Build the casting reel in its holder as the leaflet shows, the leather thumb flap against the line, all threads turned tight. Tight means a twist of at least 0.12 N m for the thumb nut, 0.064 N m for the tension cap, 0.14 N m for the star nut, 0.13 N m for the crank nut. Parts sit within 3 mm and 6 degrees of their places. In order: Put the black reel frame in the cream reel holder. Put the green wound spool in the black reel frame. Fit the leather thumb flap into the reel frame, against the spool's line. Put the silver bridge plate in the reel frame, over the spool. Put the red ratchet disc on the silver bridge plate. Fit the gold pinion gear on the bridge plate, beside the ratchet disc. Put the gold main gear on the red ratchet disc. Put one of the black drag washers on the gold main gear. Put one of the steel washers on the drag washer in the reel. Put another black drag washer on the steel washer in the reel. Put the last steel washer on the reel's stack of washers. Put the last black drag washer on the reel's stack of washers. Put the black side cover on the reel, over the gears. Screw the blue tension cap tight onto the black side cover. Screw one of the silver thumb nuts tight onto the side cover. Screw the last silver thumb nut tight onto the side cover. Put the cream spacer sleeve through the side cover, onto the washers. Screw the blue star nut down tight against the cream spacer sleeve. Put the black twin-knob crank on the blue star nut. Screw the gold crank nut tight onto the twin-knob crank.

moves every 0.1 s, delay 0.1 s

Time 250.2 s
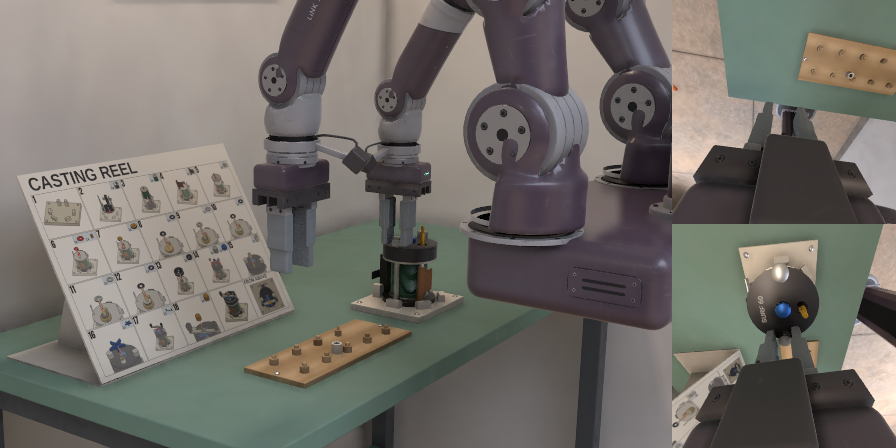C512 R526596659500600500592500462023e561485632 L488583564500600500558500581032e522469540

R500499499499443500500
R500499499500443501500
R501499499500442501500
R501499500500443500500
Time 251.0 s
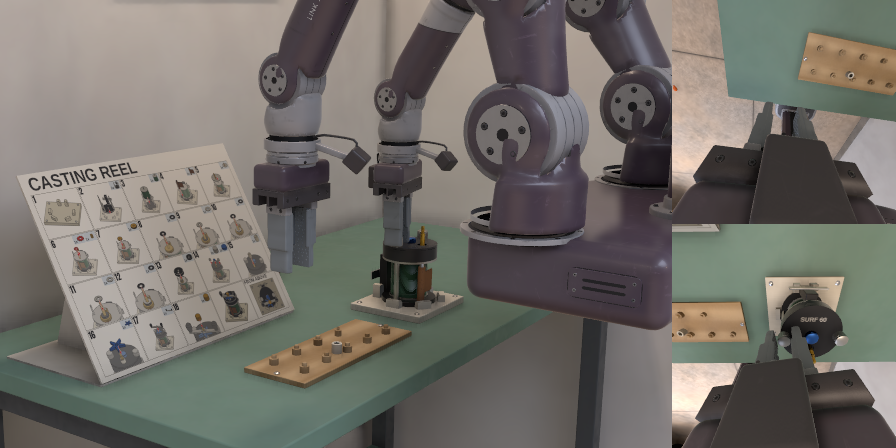C512 R526596659500600500531500595023e561485632 L488583564500600500558500581032e522469540

R501499500500442501500
R501499500499443501500
R501499499500444500500
R500499499500443500500
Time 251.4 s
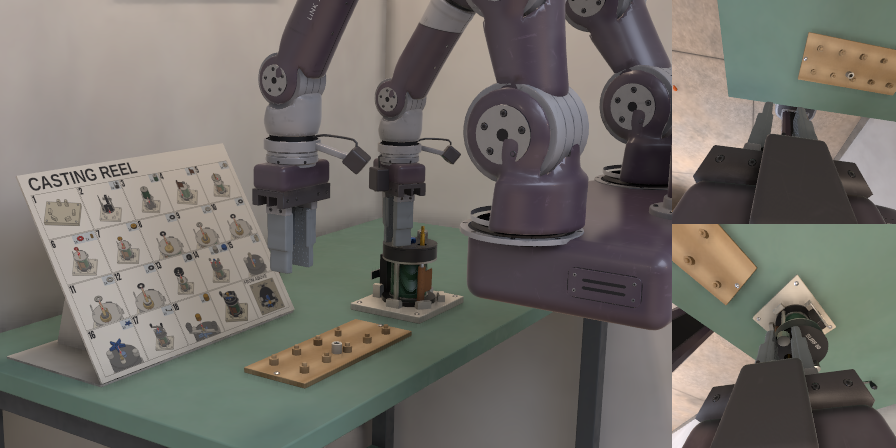C512 R526596659500600500451500587023e561485632 L488583564500600500558500581032e522469540

R500499499500443500500
R501499500500443501500
R501498499500443501500
R501498499500445500500
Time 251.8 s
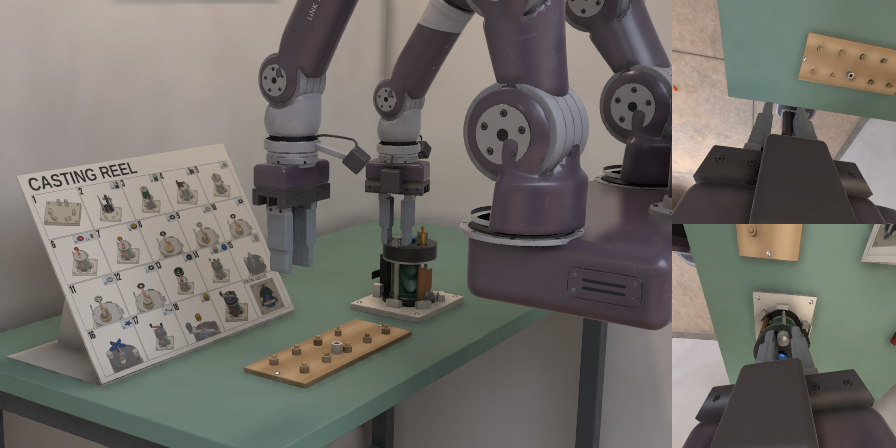C512 R526596659500600500403500523023e561485632 L488583564500600500558500581032e522469540

R501499499500459500500
R501500500500475500500
R501499500500489500500
hold
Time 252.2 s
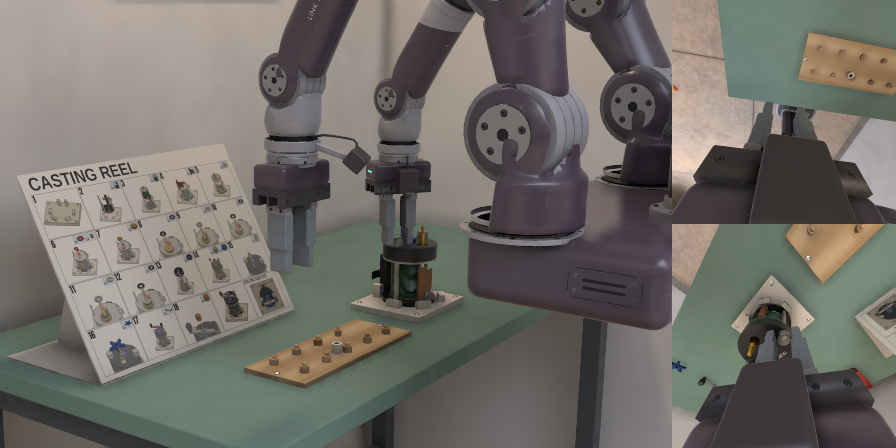C512 R526596659500600500407500463023e561485632 L488583564500600500558500581032e522469540

hold
R501499499500501500489
hold
hold
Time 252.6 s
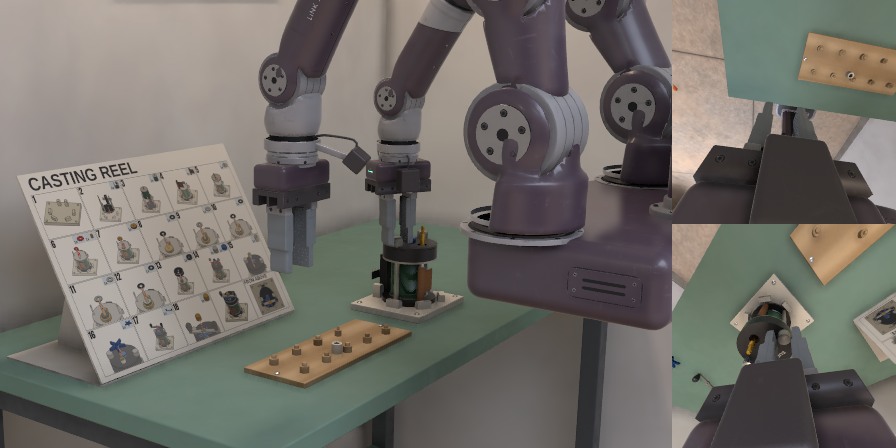C512 R526596659500600500408500461021e561485632 L488583564500600500558500581032e522469540

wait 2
R500500499500500501493
R500500499500500501504
hold
R500500499500500500500
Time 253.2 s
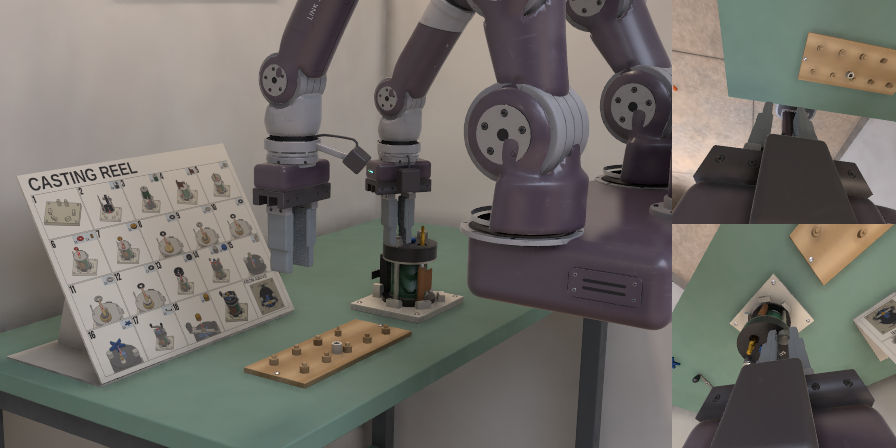C512 R526596659500600500408500461017e561485632 L488583564500600500558500581032e522469540

hold
hold
R501500499500523500500
R501500499500546500500
R500500499500557500500
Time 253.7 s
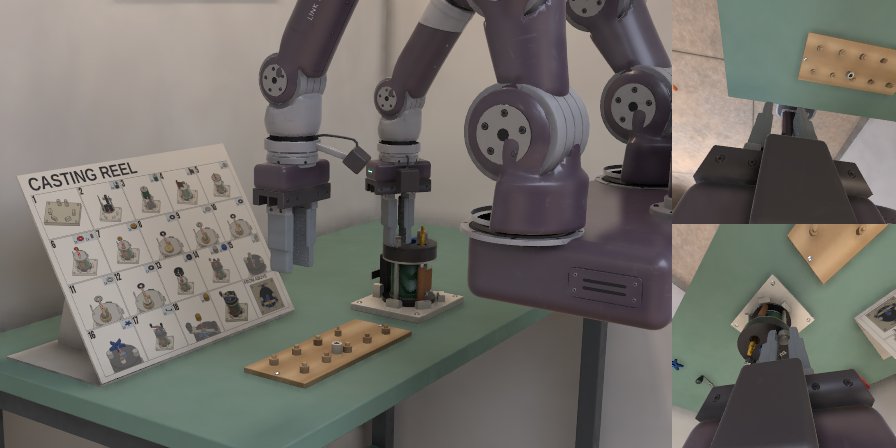C512 R526596659500600500404500472017e561485632 L488583564500600500558500581032e522469540

R500500499500557500500
R500500499500557500500
R500500499500557500500
R500500499500556499500
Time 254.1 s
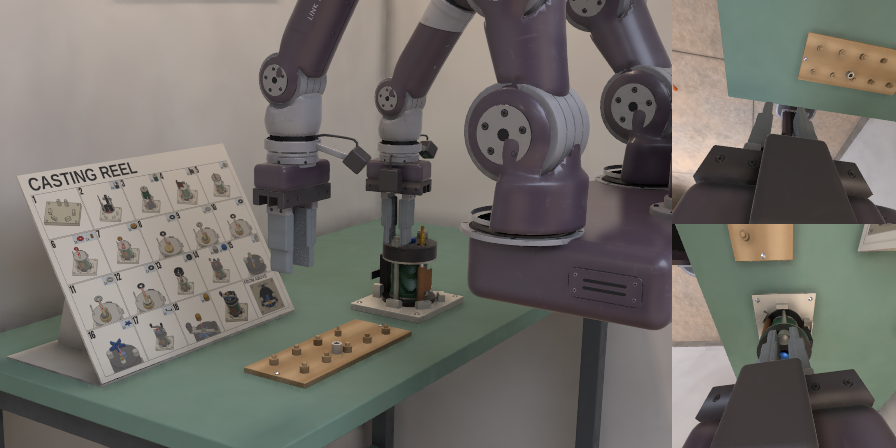C512 R526596659500600500414500552017e561485632 L488583564500600500558500581032e522469540

R500500500500557499500
R500500500500557500500
R500500500501557500500
R500500500501557500500
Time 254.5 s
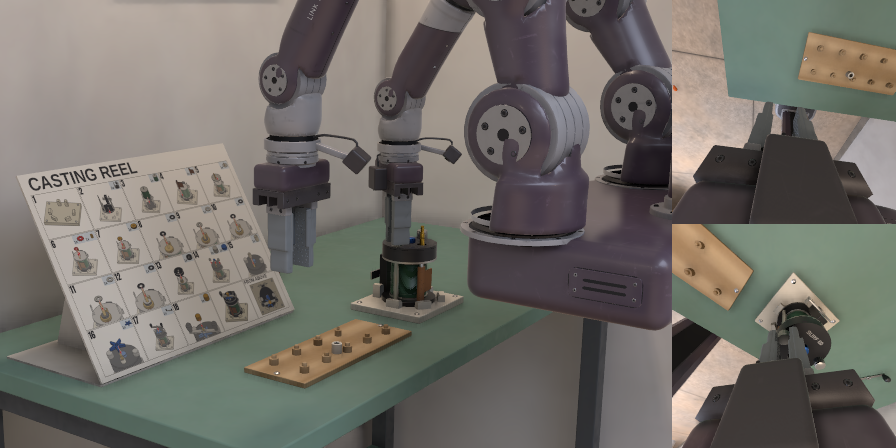C512 R526596659500600500480500598017e561485632 L488583564500600500558500581032e522469540

R500500500500558500500
R500500500500557500500
R500500500501557500500
R500500500501557500500
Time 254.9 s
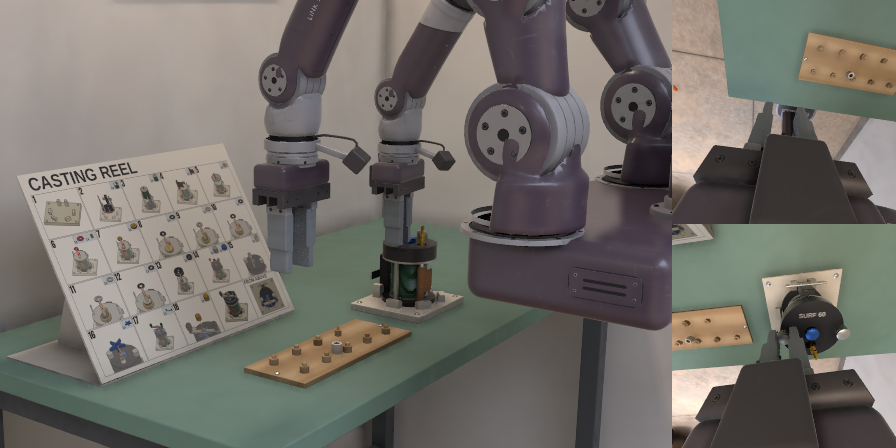C512 R526596659500600500558500581017e561485632 L488583564500600500558500581032e522469540

R500500500501556500500
R500500500500557500500
R500500501500557500500
R500500501501558500500
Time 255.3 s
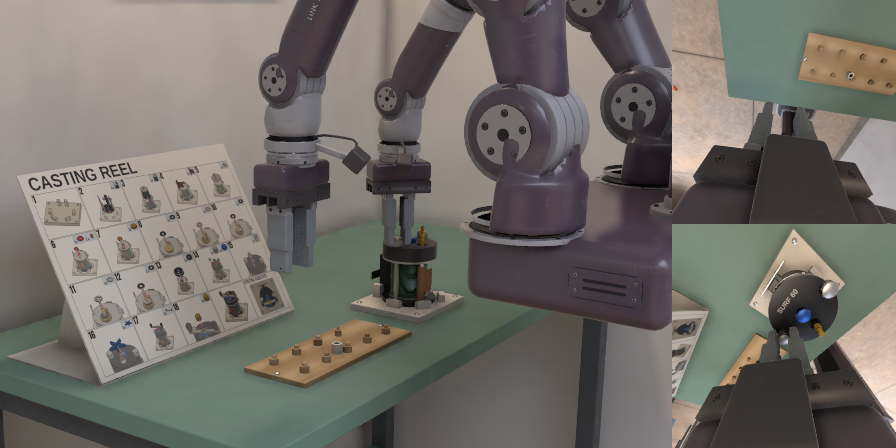C512 R526596659500600500599500512017e561485632 L488583564500600500558500581032e522469540

R500500501501557499500
R501500500501557500500
R501500500501557500500
R501499500500557500500
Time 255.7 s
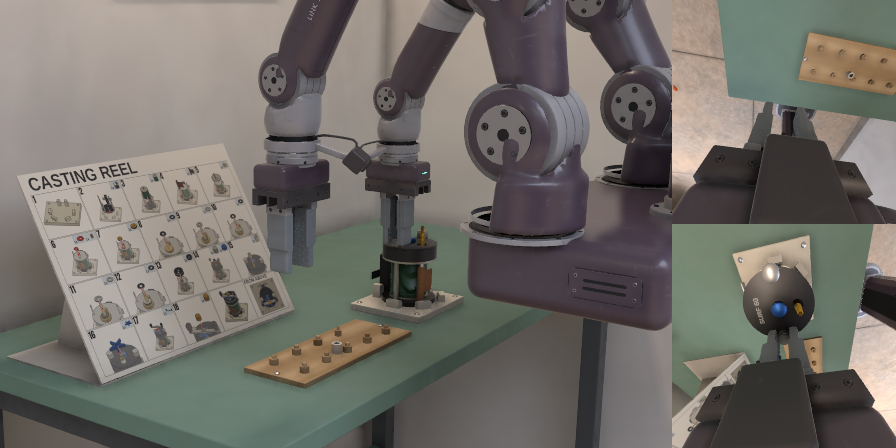C512 R526596659500600500576500435017e561485632 L488583564500600500558500581032e522469540

R501499500500558500500
R501500500500558500500
R501500500501554499500
R501500500500540499500
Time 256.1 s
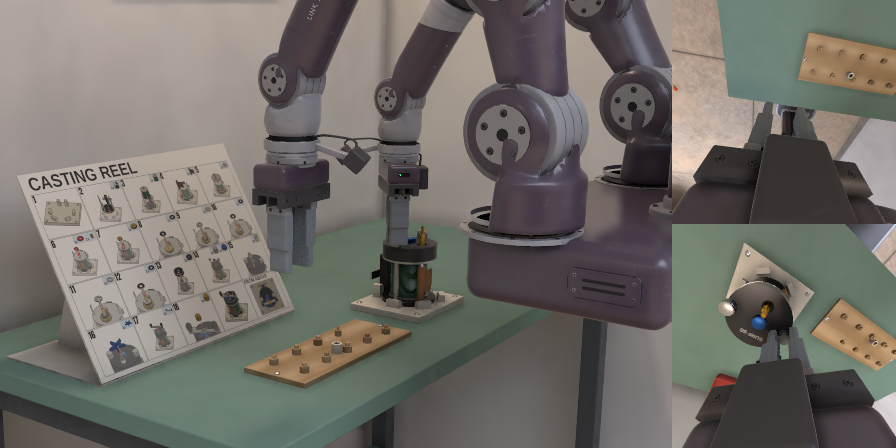C512 R526596659500600500503500400017e561485632 L488583564500600500558500581032e522469540

R501499500500524500510
R501499500500511500507
hold
hold
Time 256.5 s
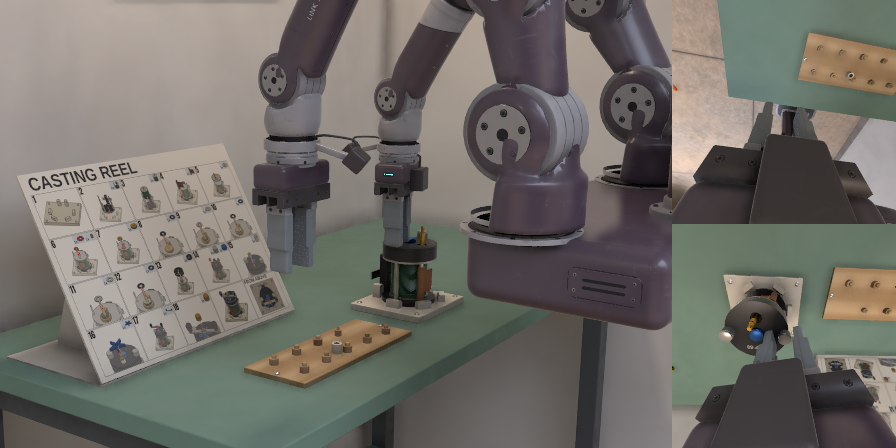C512 R526596659500600500463500407025e561485632 L488583564500600500558500581032e522469540

hold
hold
R501499499500477501500
R501500499500454501500
R501500499500443500500
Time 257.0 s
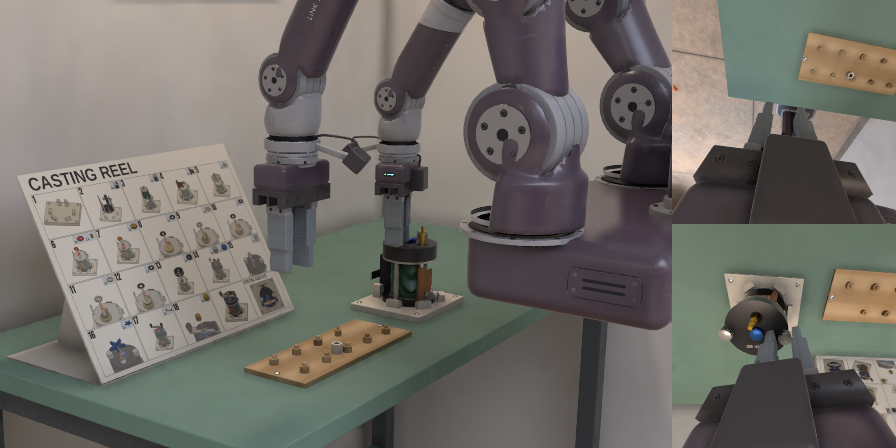C512 R526596659500600500474500404024e561485632 L488583564500600500558500581032e522469540

R500499499500442500500
R500499500500442501500
R501499500500442501500
R501499499500442500500
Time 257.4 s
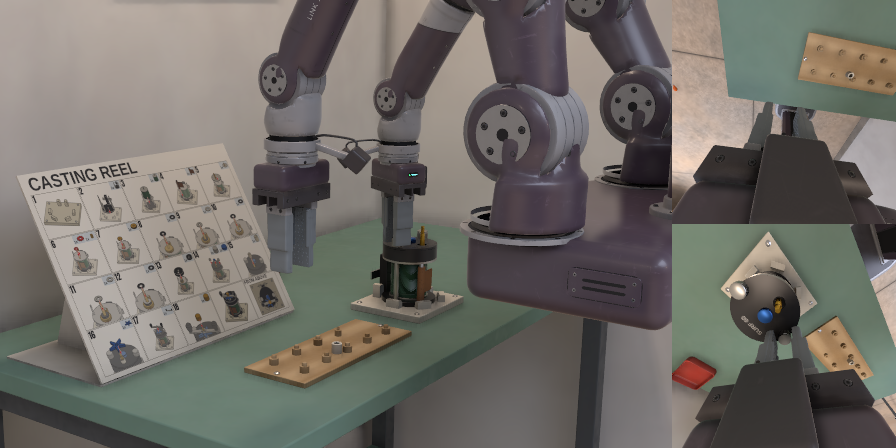C512 R526596659500600500553500415024e561485632 L488583564500600500558500581032e522469540

R501499499500442500500
R501499499499442500500
R501499500499441500500
R501499500500442500500
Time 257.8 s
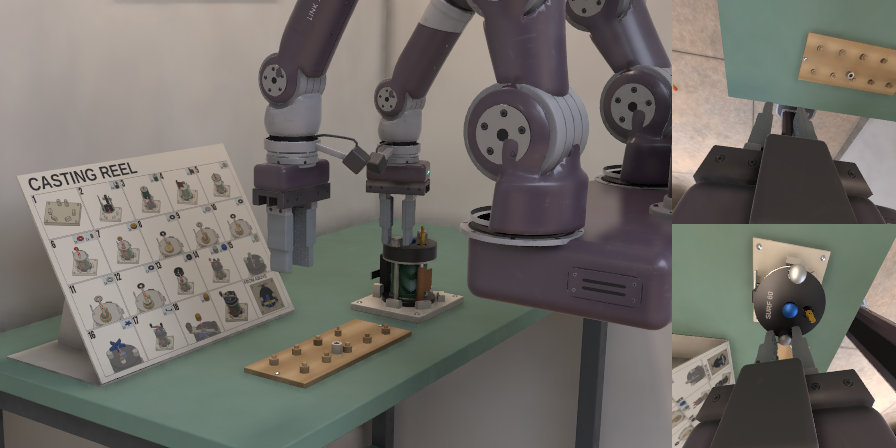C512 R526596659500600500599500483024e561485632 L488583564500600500558500581032e522469540

R501499499500442501500
R501499499499442501500
R501500499500441500500
R500500500500442500500
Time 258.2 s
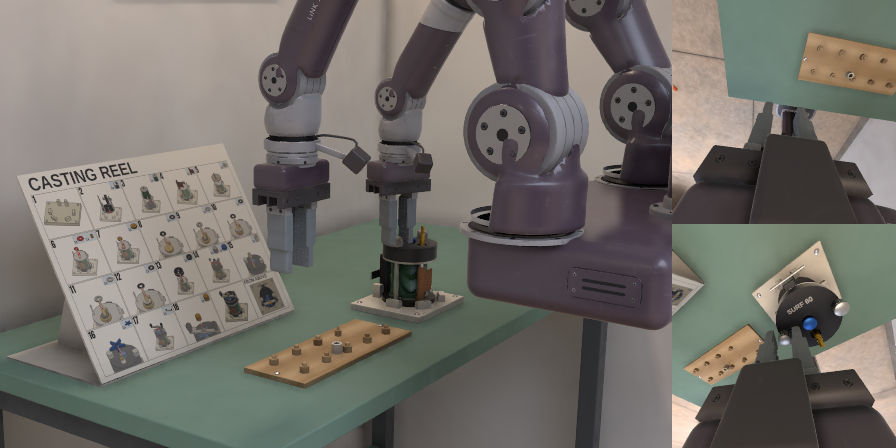C512 R526596659500600500578500562024e561485632 L488583564500600500558500581032e522469540

R500499499500442500500
R501499499500443500500
R501499499500442501500
R501499500500442501500
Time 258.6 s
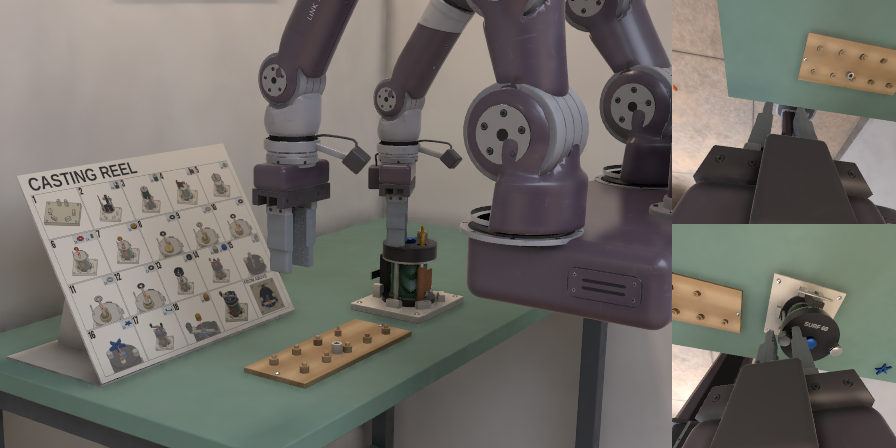C512 R526596659500600500506500600024e561485632 L488583564500600500558500581032e522469540

R501499500500442500500
R501499499500442500500
R500499499500442500500
R501499499500442500500
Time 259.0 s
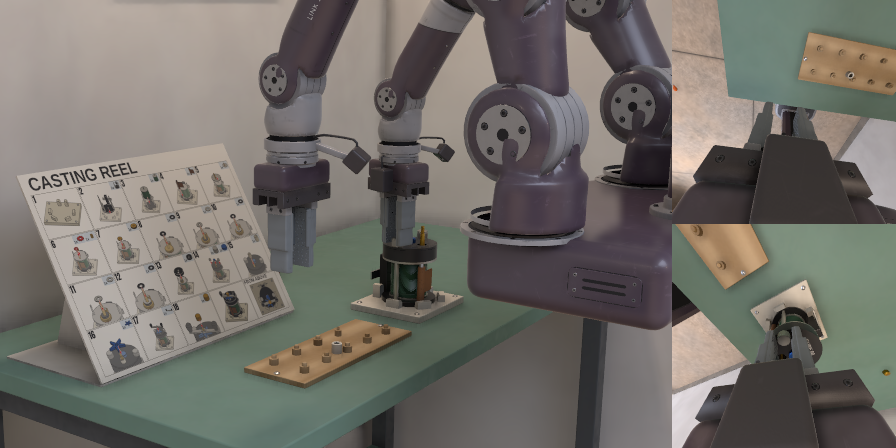C512 R526596659500600500430500571024e561485632 L488583564500600500558500581032e522469540

R501499500500443500500
R501499500499443501500
R501499500499445501500
R501499499500458501500
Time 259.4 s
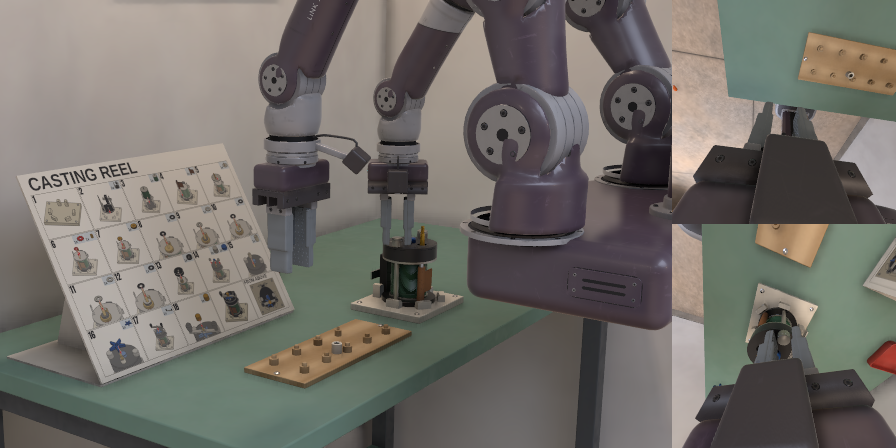C512 R526596659500600500400500496024e561485632 L488583564500600500558500581032e522469540

R501499499500475500489
R500499499500489500500
hold
R500499499500500500493
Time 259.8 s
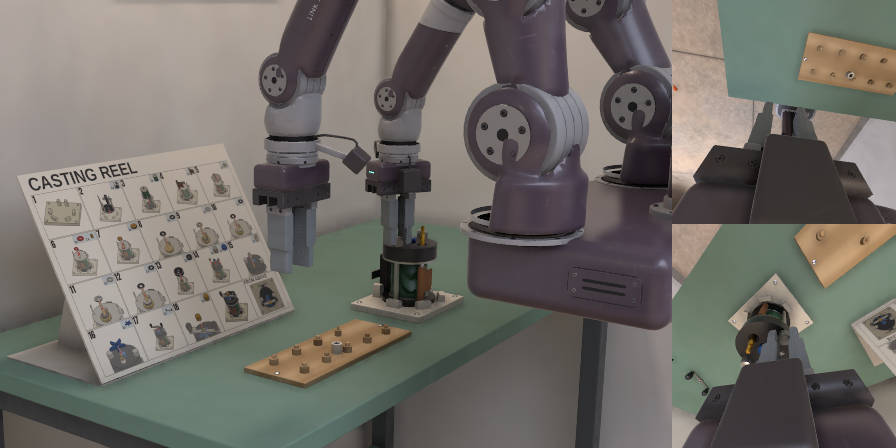C512 R526596659500600500411500455017e561485632 L488583564500600500558500581032e522469540

hold
R501499499500500500504
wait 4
R500500499501524500500
R500500499501547500500
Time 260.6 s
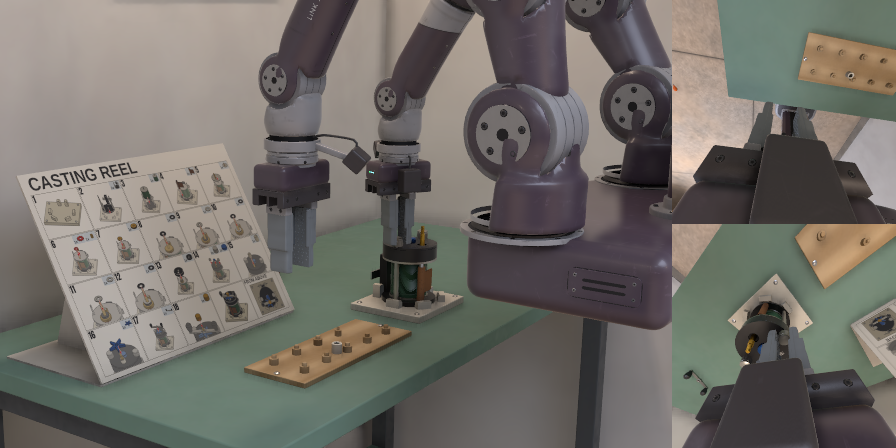C512 R526596659500600500411500454017e561485632 L488583564500600500558500581032e522469540

R501500500500557500500
R501500500500557500500
R500500499500558499500
R500500499500558499500
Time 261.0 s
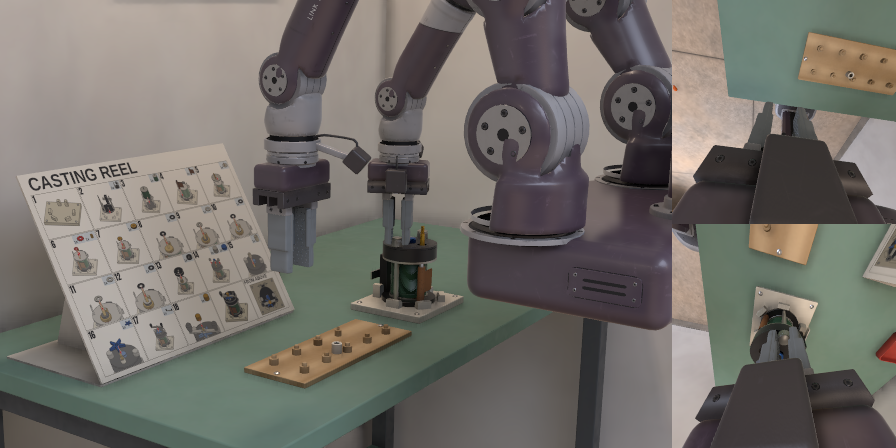C512 R526596659500600500404500527017e561485632 L488583564500600500558500581032e522469540

R500500499500558500500
R501500500500558500500
R500500500500558500500
R500500500500558499500
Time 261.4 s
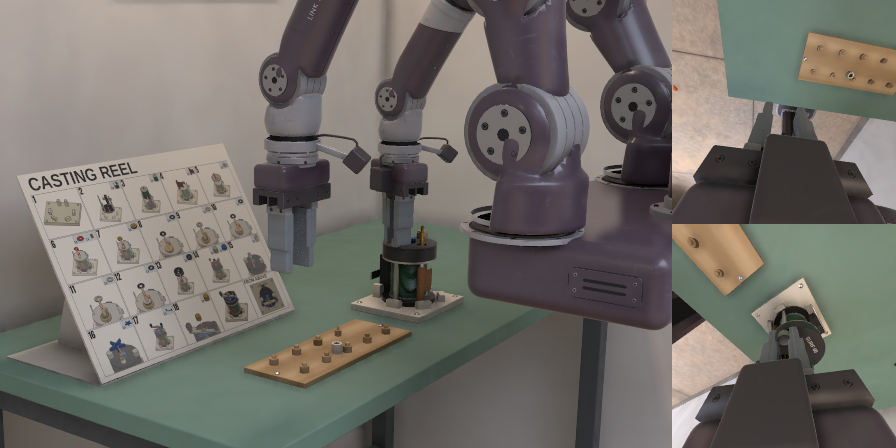C512 R526596659500600500455500589017e561485632 L488583564500600500558500581032e522469540

R500500500500559499500
R500499500501558500500
R500500500501557500500
R500500500501557500500
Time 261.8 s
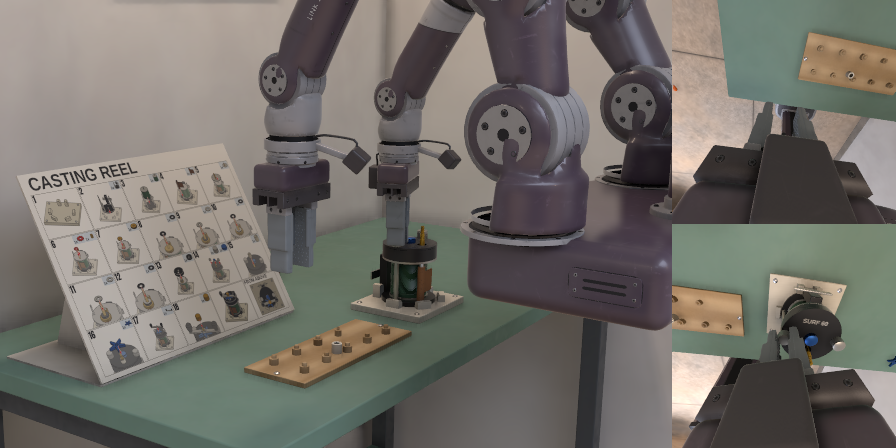C512 R526596659500600500537500593017e561485632 L488583564500600500558500581032e522469540

R500500500500559500500
R500499500500558500500
R500500500501557500500
R500500500501558500500
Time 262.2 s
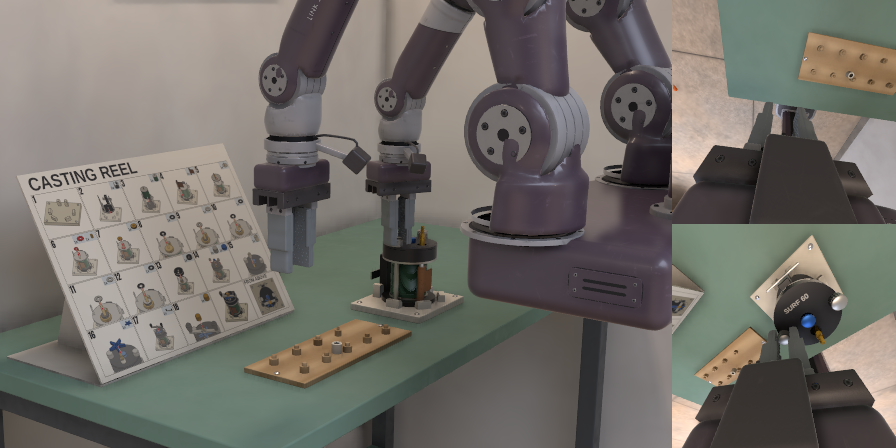C512 R526596659500600500594500535017e561485632 L488583564500600500558500581032e522469540

R500500500501559500500
R500499500500559500500
R500499500500558500500
R501500500500557500500
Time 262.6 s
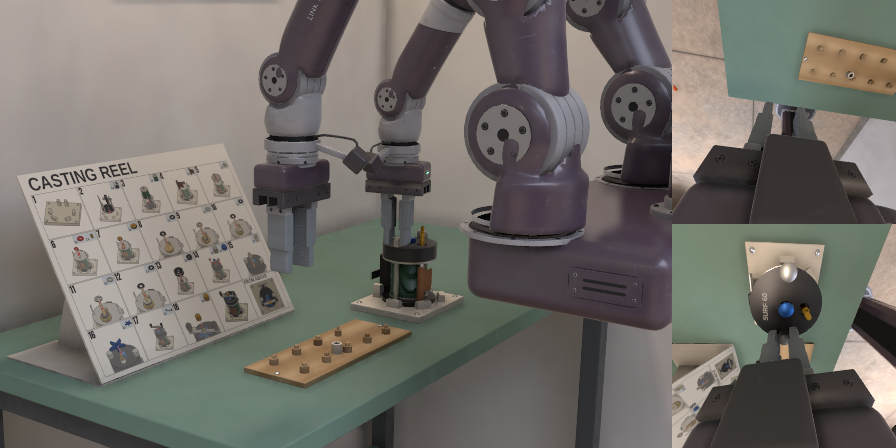C512 R526596659500600500588500453017e561485632 L488583564500600500558500581032e522469540

R501500500500558500500
R501500500500558499500
R501500500500558499500
R501500500501555499500
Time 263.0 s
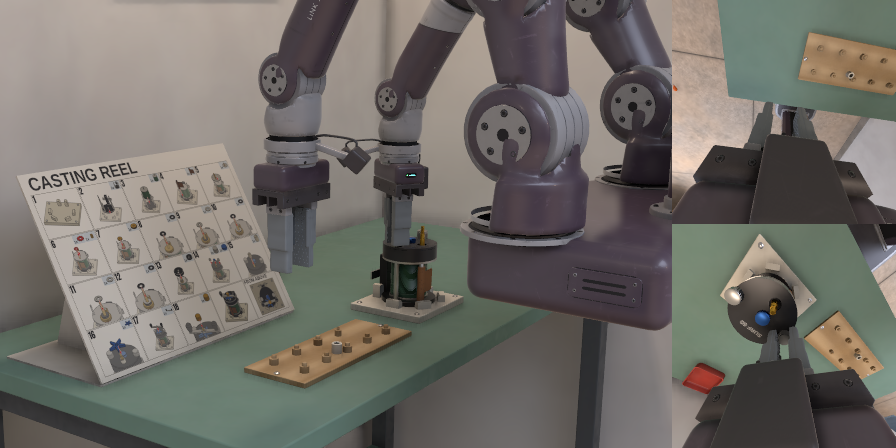C512 R526596659500600500525500403017e561485632 L488583564500600500558500581032e522469540

R501499500501541500500
R501499500501524500510
R501499500500511500507
R501499499500504500500
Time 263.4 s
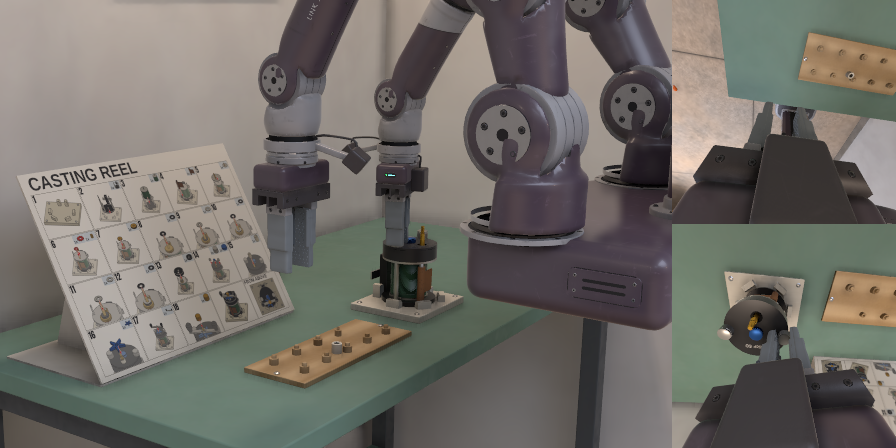C512 R526596659500600500466500406027e561485632 L488583564500600500558500581032e522469540

hold
hold
hold
R500500500500476500500
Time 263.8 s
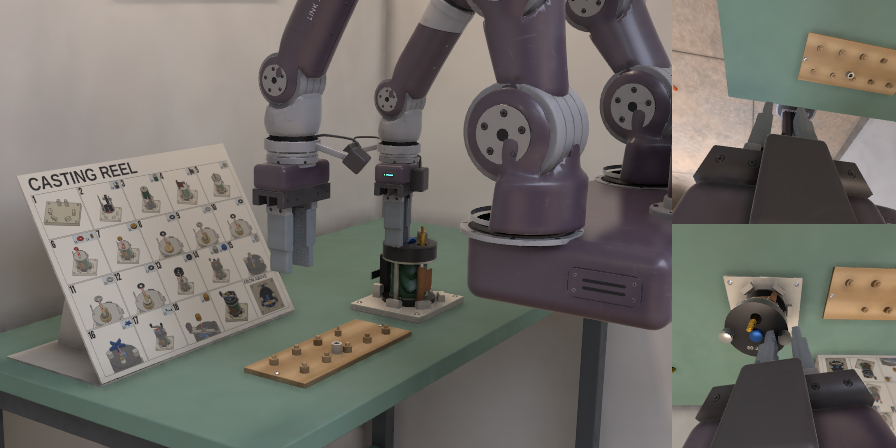C512 R526596659500600500462500407024e561485632 L488583564500600500558500581032e522469540

R500500500500453500500
R501499499500443501500
R501499499500443501500
R501499499500442500500
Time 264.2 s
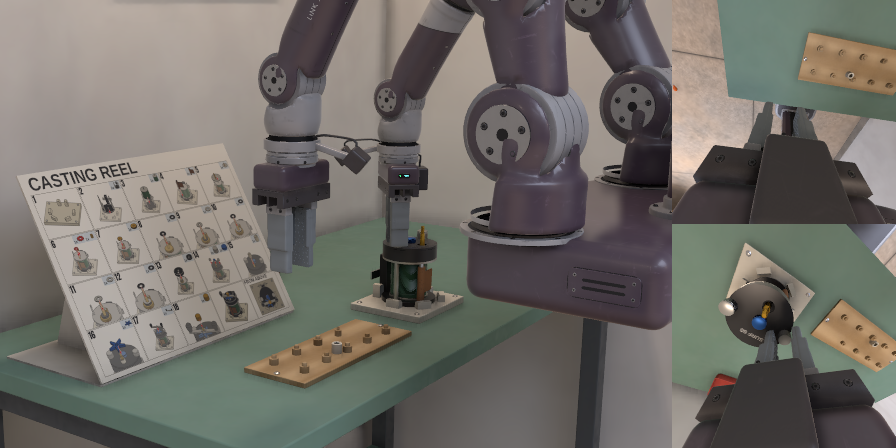C512 R526596659500600500525500403024e561485632 L488583564500600500558500581032e522469540

R501499499500442500500
R501499500499443500500
R501499500499443500500
R500499500500442501500
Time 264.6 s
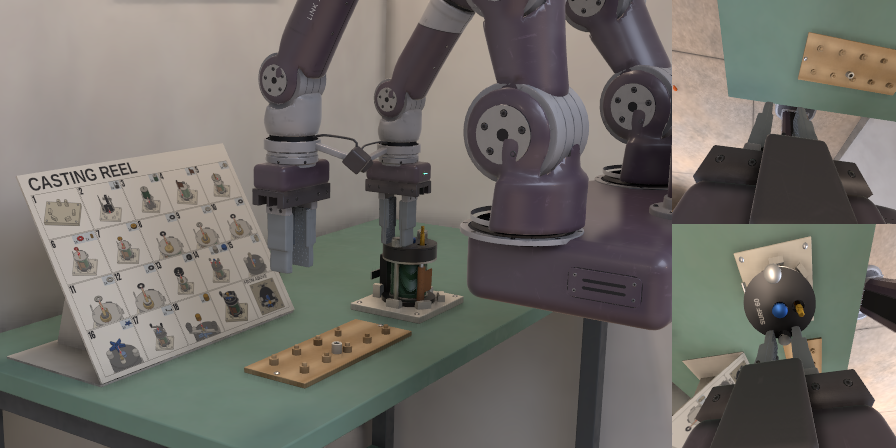C512 R526596659500600500588500453024e561485632 L488583564500600500558500581032e522469540

R500499499500441501500
R501499499500442500500
R501499499500442500500
R501499499500443500500
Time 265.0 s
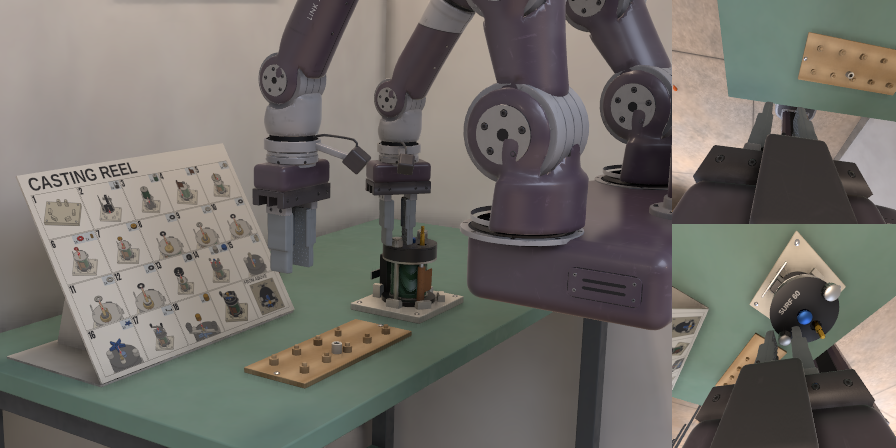C512 R526596659500600500594500535024e561485632 L488583564500600500558500581032e522469540

R501500499499442500500
R501500500499442500500
R501499500500443500500
R501499499500442501500
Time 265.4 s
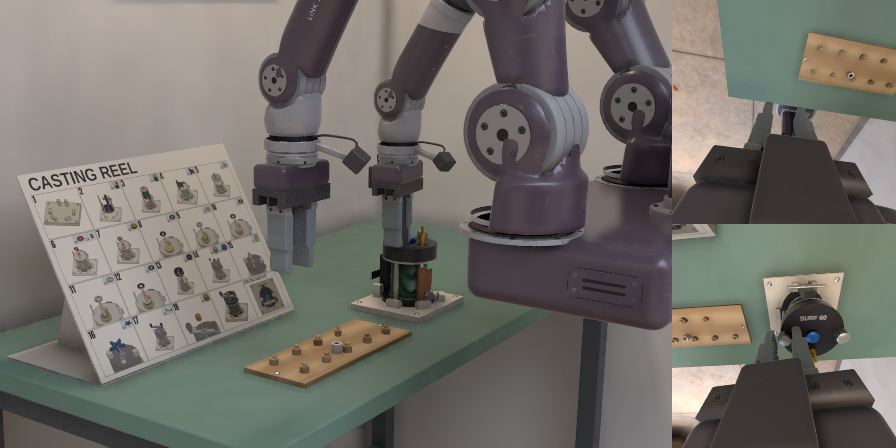C512 R526597659500600500536500593024e561486632 L488583564500600500558500581032e522469540

R501499499500443501500
R501499500500443500500
R501499500500442500500
R500499499500442500500
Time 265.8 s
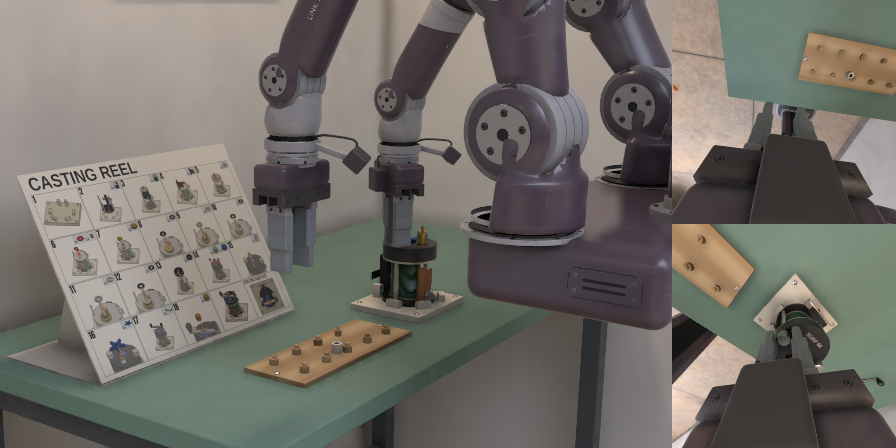C512 R526596659500600500455500589024e561485632 L488583564500600500558500581032e522469540

R500499499500442501500
R501499499500443501500
R501499499500442500500
R501499500500442500500
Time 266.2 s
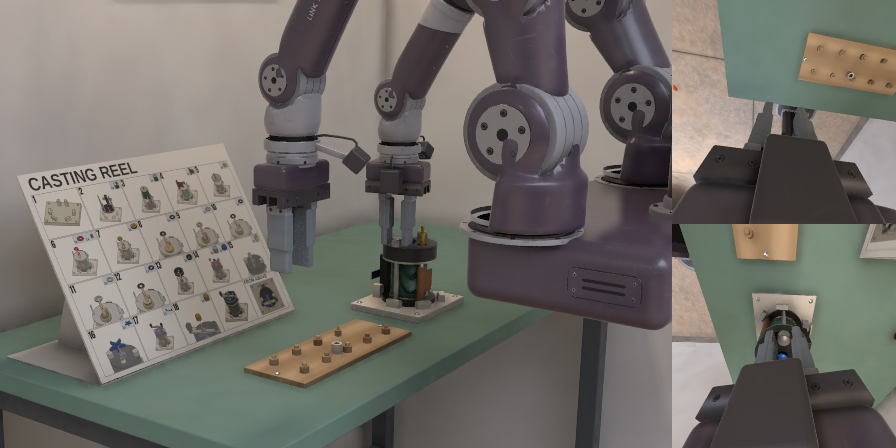C512 R526596659500600500404500527024e561485632 L488583564500600500558500581032e522469540

R501499500499445501500
R501499500499459501500
R501499499500476500489
R501499499501489500500
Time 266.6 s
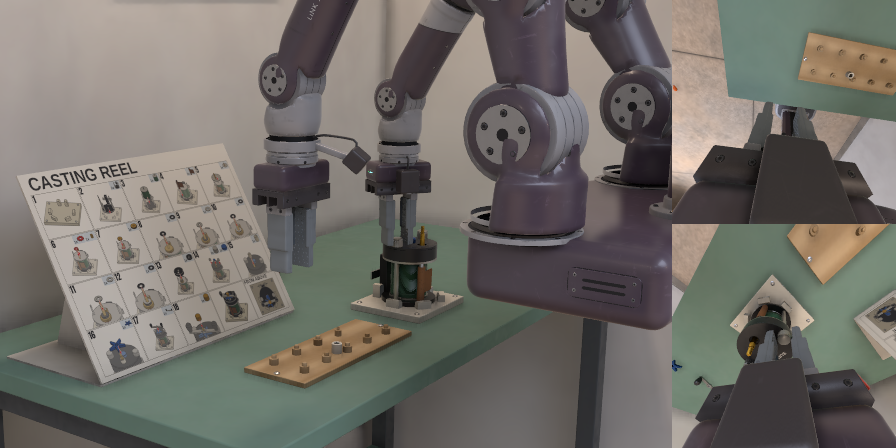C512 R526596660500600500408500460024e561485632 L488583564500600500558500581032e522469540

hold
R501499499500500500494
hold
R501499499500500500494
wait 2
R501499499500524500500
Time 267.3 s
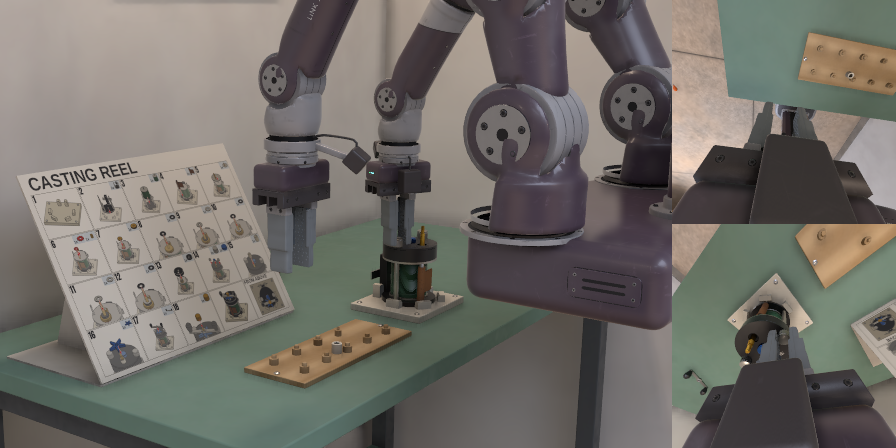C512 R526596659500600500411500454017e561485632 L488583564500600500558500581032e522469540

R501499499500547500500
R500499499500557500500
R500499499500558500500
R500499499500558500500
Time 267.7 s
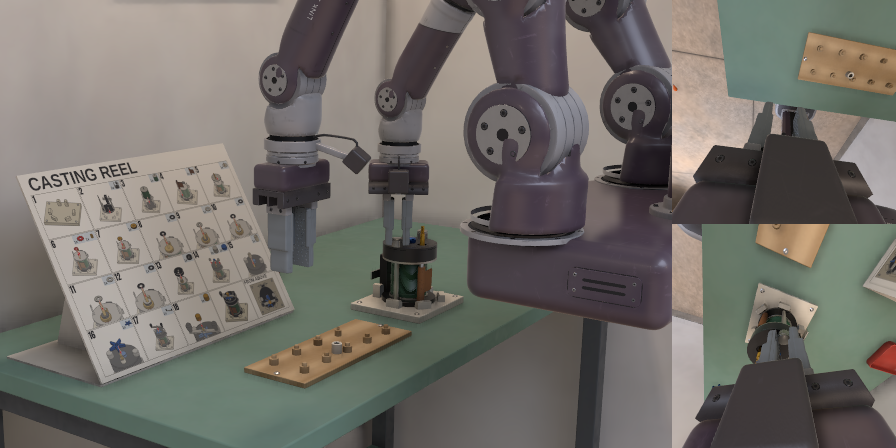C512 R526596659500600500401500516017e561485632 L488583564500600500558500581032e522469540

R500499499500558499500
R500499499500558499500
R500499499500558500500
R500500499500558500500
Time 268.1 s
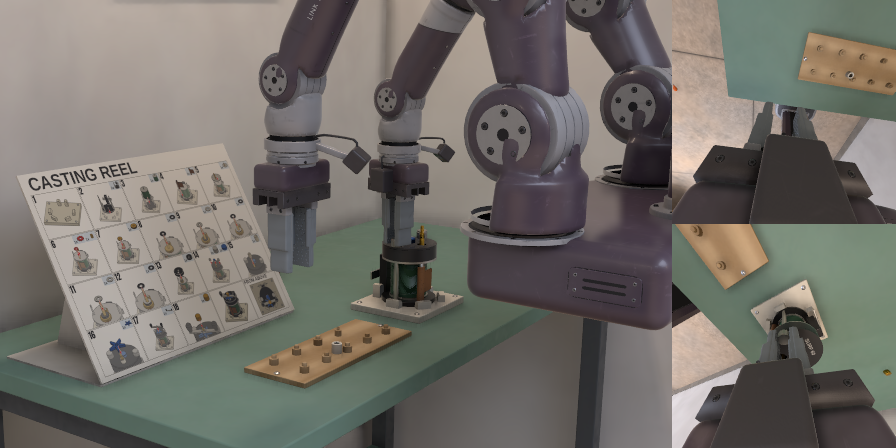C512 R526596659500600500446500584017e561485632 L488583564500600500558500581032e522469540

R500500500500558500500
R500500500500559500500
R500499500500558500500
R500500500500558499500
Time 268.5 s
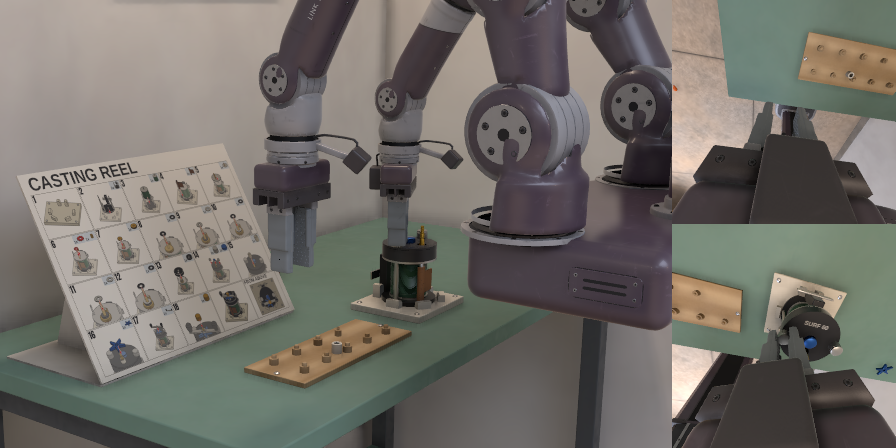C512 R526596659500600500527500596017e561485632 L488583564500600500558500581032e522469540

R500500500500558499500
R500500500501558500500
R500500500501557500500
R500500500501559500500
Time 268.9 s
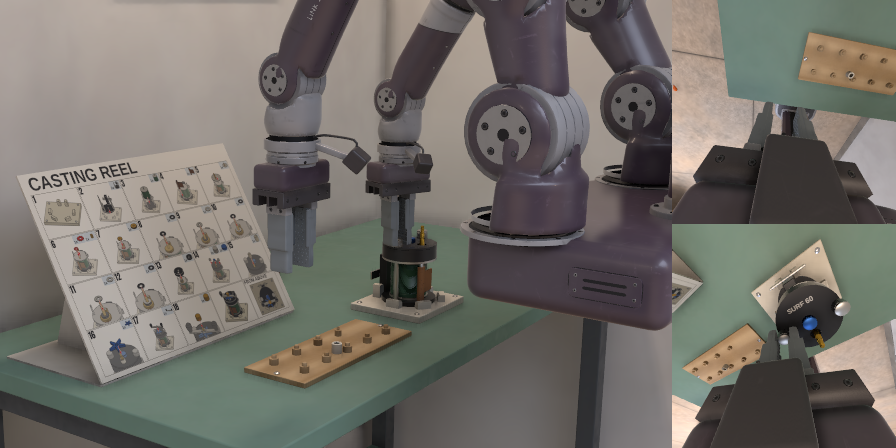C512 R526596659500600500589500545017e561486632 L488583564500600500558500581032e522469540

R500499501501559500500
R501499501501557500500
R501499501500558500500
R501500500500558500500
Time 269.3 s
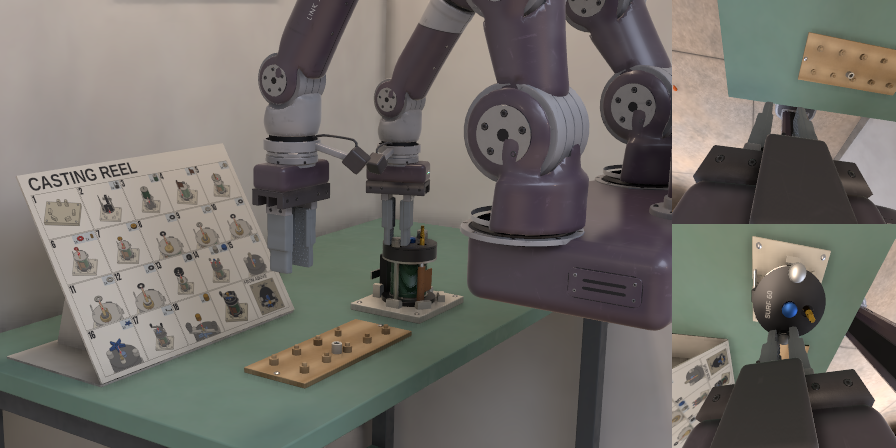C512 R526596659500600500593500464017e561485632 L488583564500600500558500581032e522469540

R501500500501559499500
R501500500501558499500
R501499500500558500500
R501499500500558500500
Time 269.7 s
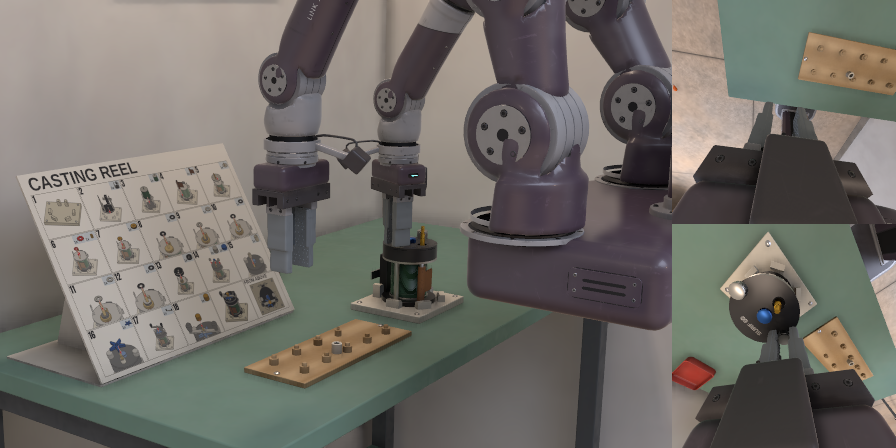C512 R526597659500600500534500406017e561486632 L488583564500600500558500581032e522469540

R501499500501555500500
R501499500501541500500
R501499500500525500510
R501499499500511500507
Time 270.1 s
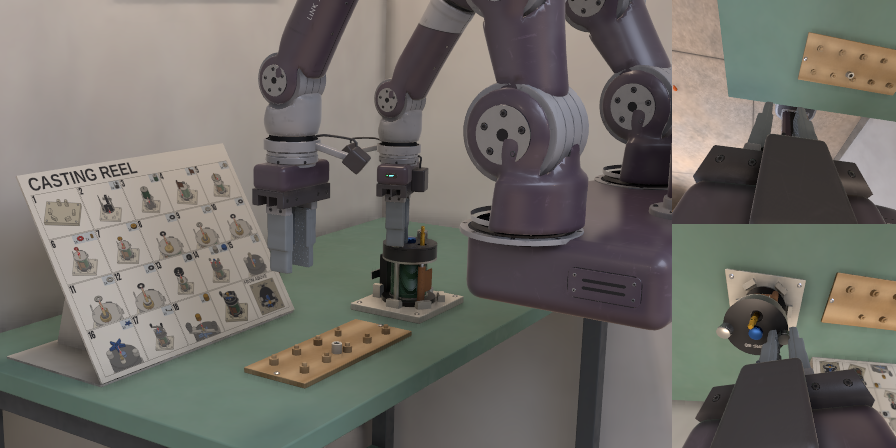C512 R526597659500600500468500405017e561485632 L488583564500600500558500581032e522469540

hold
hold
hold
hold
R501499500500477500500
